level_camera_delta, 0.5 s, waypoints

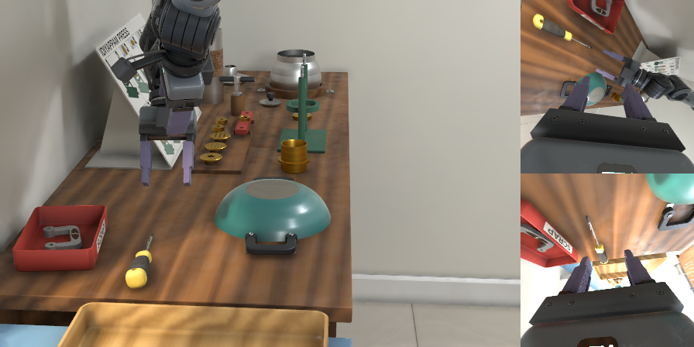R -165 525 1398, -1 84 -55, 100 1 -1, 60. L -136 366 1277, -20 75 63, -21 -66 72, 60. Base. Camera 643, 0 35 94, 100 1 0

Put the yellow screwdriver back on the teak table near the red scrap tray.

R503499501500500500500 L500500500
